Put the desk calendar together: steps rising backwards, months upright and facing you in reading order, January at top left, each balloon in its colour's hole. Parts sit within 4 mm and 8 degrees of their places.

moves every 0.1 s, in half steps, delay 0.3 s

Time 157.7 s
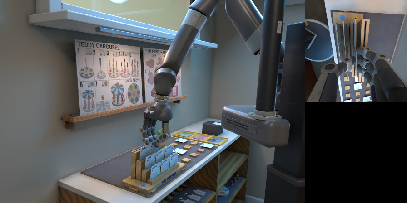C509 R504582510488599509420485559000t500488675i530507678m500509677r470509678e564429497

Rt500498500i500502500m500502500r500502500
Rt500497500i500504500m500504500r500503500
Rt500497500m500504500r500504500
Ri500506500m500502500r500504500
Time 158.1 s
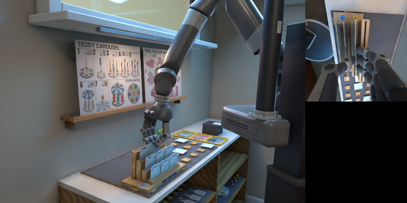C509 R504582510488599509420485559000t500487676i530508679m500510677r470510678e564429497

Rm500502501
hold
hold
R502498499m500501500
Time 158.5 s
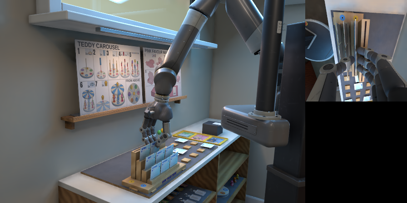C509 R504582510488599509420485559006t500484676i530513679m500513677r470514678e564429497

Rt500499500
hold
hold
R500484500i500500499
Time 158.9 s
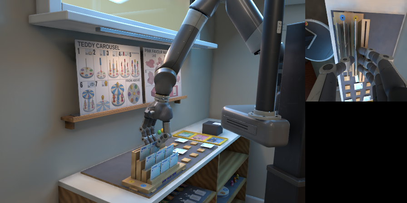C509 R504581510488599509420485559008t500483676i530515679m500515678r470515678e564429496

R502468504
R511454519
R519452540t500496500i500504500m500505500r500504500
R531464565t500487500i500513500m500513500r500513500
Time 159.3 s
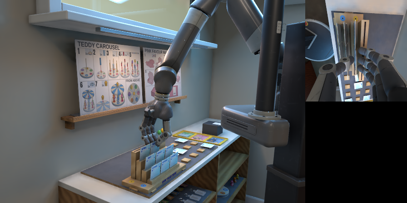C509 R504578510488599509420485559009t500483676i530515678m500515678r470515678e567427496

R541484585500498500500t500480500i500518500m500518500r500518500
R545504594i500516500m500516500r500516500
R545520594i500510500
R544534590500498500500
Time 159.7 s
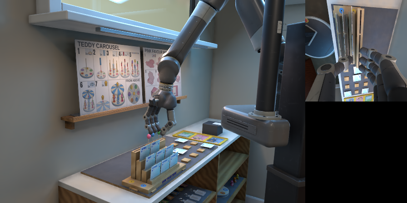C509 R511571523488599509420485558030t500472676i530526678m500526678r470526678e577424500

R542544586
R539548585
R541548585
R544546586503498501500
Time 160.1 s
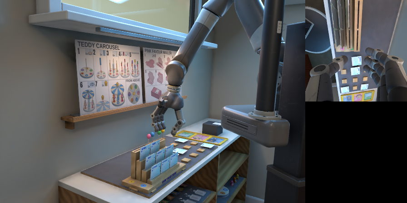C509 R521577543488599508419485557050t500462676i530535678m500535678r470535678e579428512

R544546586
R541546585
R540548583
R538550577
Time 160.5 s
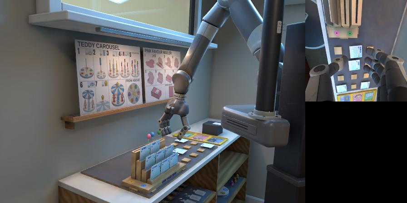C509 R530588562487599509419485556050t500462676i530536678m500536678r470535678e580435527

R533552566
R520548541501498502500
R507540517
R502522504502500499500
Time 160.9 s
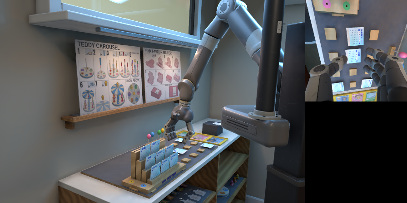C509 R538599579487599508419485556050t500462676i530536678m500536678r470536678e584445541

hold
hold
hold
hold
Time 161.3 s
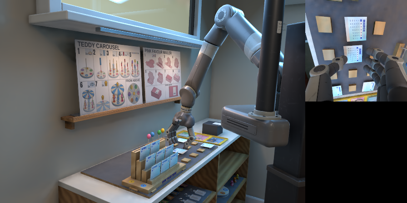C509 R539605582487599509418485556050t500462676i530536678m500536678r470536678e583450545

hold
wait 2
R500512500
R498522501
R498522501
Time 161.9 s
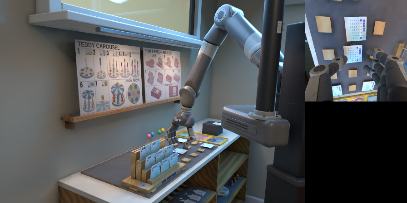C509 R539605582487599509418484556050t500462676i530536678m500536678r470536678e583449544

R499516503
R497510503
R492504506
R493504505
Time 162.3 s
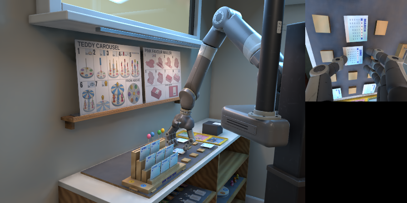C509 R539609582487599509418485556050t500462676i530536678m500536678r470536678e581453546

R498506501
R500506500
hold
hold
